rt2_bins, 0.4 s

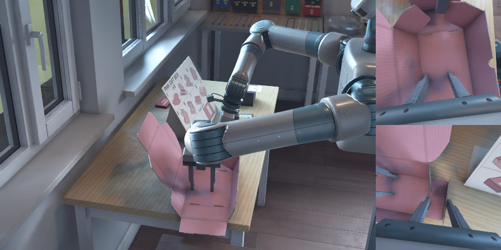R 544 -175 71, 26 9 -96, 11 -99 -6, 54. L 557 27 17, 2 -20 -98, -100 -10 0, 60. Base. Camera 286 1499 1000, 19 -88 -44, -98 -22 0

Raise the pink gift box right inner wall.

0 127 133 118 128 128 128 148 128 128 128 128 128 128 136 128 128 128
